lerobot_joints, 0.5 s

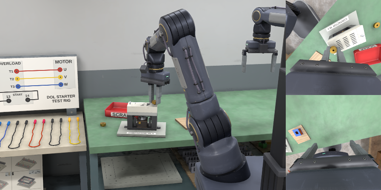R joints -40 25 -15 73 -12 91 27, 450 -76 238, 0 0 -100, 0 -100 0, 110. L joints 10 1 -4 104 -21 72 133, 358 364 132, 0 0 -100, 62 79 0, 22. Torso joints 437. Base. Camera -1059 454 577, 96 -3 -29, -3 -100 0
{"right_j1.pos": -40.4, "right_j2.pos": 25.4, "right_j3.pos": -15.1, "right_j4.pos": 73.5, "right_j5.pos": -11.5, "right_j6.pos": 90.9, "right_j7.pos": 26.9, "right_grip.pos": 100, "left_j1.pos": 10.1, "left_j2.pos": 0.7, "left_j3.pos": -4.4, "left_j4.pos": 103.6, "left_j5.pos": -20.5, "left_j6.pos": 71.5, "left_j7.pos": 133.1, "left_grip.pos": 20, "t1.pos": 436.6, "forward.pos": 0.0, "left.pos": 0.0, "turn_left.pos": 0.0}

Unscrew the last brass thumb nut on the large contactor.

{"right_j1.pos": -40.4, "right_j2.pos": 25.4, "right_j3.pos": -15.1, "right_j4.pos": 73.5, "right_j5.pos": -11.5, "right_j6.pos": 90.9, "right_j7.pos": 26.9, "right_grip.pos": 100, "left_j1.pos": 9.8, "left_j2.pos": 0.8, "left_j3.pos": -4.7, "left_j4.pos": 103.6, "left_j5.pos": -20.5, "left_j6.pos": 71.5, "left_j7.pos": 155.4, "left_grip.pos": 34, "t1.pos": 436.6, "forward.pos": 0.0, "left.pos": 0.0, "turn_left.pos": 0.0}
